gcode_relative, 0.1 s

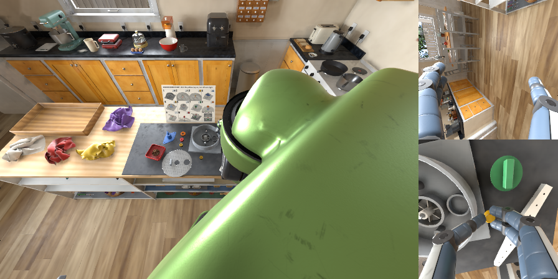R 344 -601 99, -4 -2 -100, -89 -46 5, 5, tips 0 -12 144, 12 11 146, -12 10 146. L 408 407 267, 71 41 -57, -49 -28 -82, 126, tips 0 75 145, 12 -74 147, -12 -74 147. Base. Head -54 56. Camera 73 -59 922, 33 -45 -83, -81 -59 0

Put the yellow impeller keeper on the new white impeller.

T1 G91 G1 X21.2 Y11.0 Z3.6 A0.1 B-0.1 C0.9 S0.0
T2 G91 G1 X0.4 Y0.2 Z-0.2
